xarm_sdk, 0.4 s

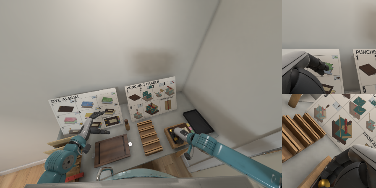R 312 -236 75, 0 0 -100, 92 38 0, 14, tips 14 32 124, 23 60 125, 7 62 125. L 360 191 230, 49 -60 -63, -87 -39 -31, 96, tips 15 12 123, 21 -106 124, 4 -106 125. Base. Camera 101 -3 716, 70 -2 -72, -3 -100 0
right.set_servo_cartesian([312.1, -235.9, 75.1, -180.0, -0.2, 112.4])
right.set_gripper_position(120)
right.move_thumb(14.4, 32.4, 123.8)
right.move_index(23.3, 60.0, 124.5)
right.move_middle(6.6, 61.8, 125.0)
left.set_servo_cartesian([360.1, 190.8, 230.4, -154.2, -45.6, -84.6])
left.set_gripper_position(850)
left.move_thumb(15.1, 11.9, 123.1)
left.move_index(21.2, -105.6, 124.3)
left.move_middle(4.1, -106.2, 125.3)
base.move(0.0, 0.0, 0.0)

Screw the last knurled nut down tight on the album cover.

right.set_servo_cartesian([312.8, -236.0, 74.5, -180.0, 0.3, 58.4])
right.set_gripper_position(5)
right.move_thumb(16.4, 42.6, 121.0)
right.move_index(22.6, 56.1, 123.3)
right.move_middle(6.4, 57.0, 123.2)
left.set_servo_cartesian([360.1, 191.3, 230.2, -154.2, -45.6, -84.6])
base.move(0.0, -0.1, 0.0)
